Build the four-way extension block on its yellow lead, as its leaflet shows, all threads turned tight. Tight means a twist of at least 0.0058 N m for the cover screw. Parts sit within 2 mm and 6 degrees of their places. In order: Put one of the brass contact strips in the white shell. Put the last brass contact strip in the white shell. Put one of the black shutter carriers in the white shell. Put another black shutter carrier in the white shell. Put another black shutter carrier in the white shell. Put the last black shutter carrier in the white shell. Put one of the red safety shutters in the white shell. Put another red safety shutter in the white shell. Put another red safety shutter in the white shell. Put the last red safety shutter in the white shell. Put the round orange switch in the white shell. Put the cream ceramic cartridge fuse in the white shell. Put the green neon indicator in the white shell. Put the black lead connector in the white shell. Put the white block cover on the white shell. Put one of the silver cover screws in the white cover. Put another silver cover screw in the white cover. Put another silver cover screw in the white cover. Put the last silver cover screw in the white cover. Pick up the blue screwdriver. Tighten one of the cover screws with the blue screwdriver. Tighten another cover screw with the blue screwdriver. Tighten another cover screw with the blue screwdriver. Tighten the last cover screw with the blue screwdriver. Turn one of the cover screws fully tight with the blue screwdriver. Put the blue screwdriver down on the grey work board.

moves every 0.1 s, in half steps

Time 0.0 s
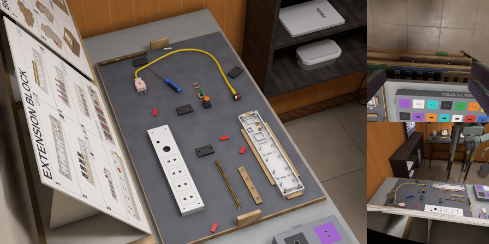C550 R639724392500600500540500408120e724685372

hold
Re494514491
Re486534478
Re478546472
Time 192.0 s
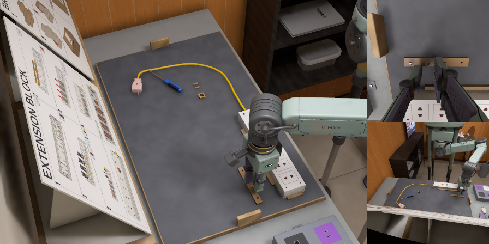C550 R536765425500600500466500594019e627697420

R500500500
hold
hold
hold
R500508500
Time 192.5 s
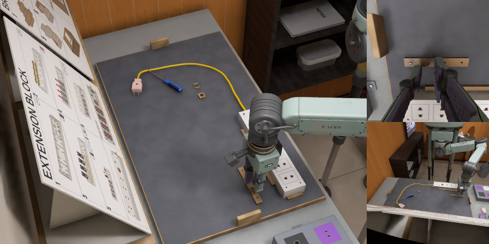C550 R537765424500600500466500594019e627697420

R500514500500500500495
R500516500
R500512500
R500508500
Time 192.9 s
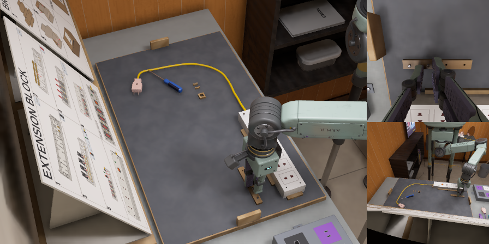C550 R537768424500600500466500594014e626698419

hold
R500502500
R500502500500500500486
hold
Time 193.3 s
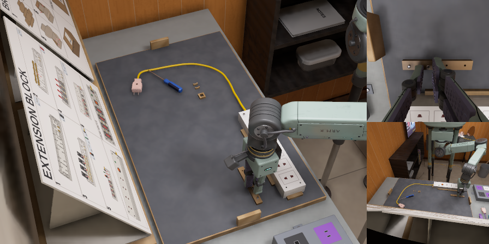C550 R537768424500600500466500594012e626698419

hold
hold
hold
hold
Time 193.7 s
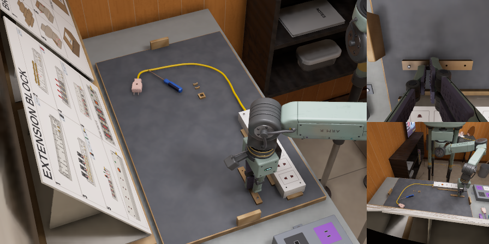C550 R537768424500600500466500594005e626698419

hold
hold
hold
hold
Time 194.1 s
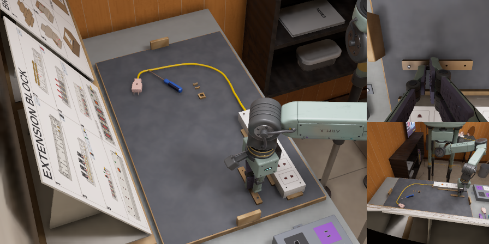C550 R537768424500600500466500594004e626698419

R500490500
R500480500
R500464500
R506454500
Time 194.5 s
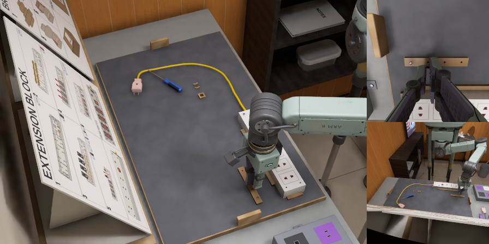C550 R537763424500600500466500594004e627697420

R535450497
R566456495
R588470492
R590486491
